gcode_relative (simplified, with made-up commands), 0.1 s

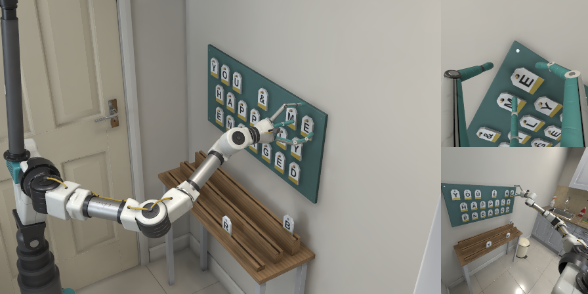R 926 -437 577, 100 3 -1, -1 0 -100, 109, tips 0 -61 200, 53 30 199, -52 30 200. Base. Camera -220 -1792 1536, 44 73 -52, 86 -51 1

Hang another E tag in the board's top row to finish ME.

G91 G1 X-21.6 Y-0.8 Z0.0 A0.0 B0.0 C0.0 S122.5
